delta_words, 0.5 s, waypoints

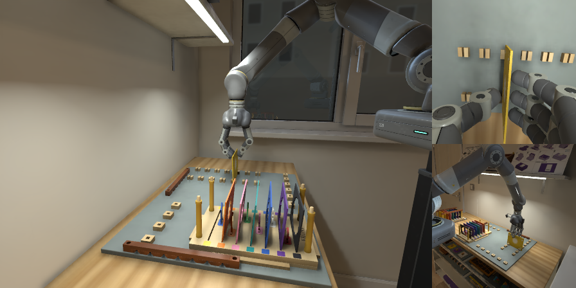R 82 232 931, 1 100 0, -98 0 21, 12, tips 0 -17 176, 30 18 178, 0 19 178, -30 18 178. Base. Camera 361, 0 21 98, 100 -1 0

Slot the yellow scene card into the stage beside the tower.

R left 1 down 3 tipaway 0 close 12t500506499i500499499m500489498r500499499 B500500500
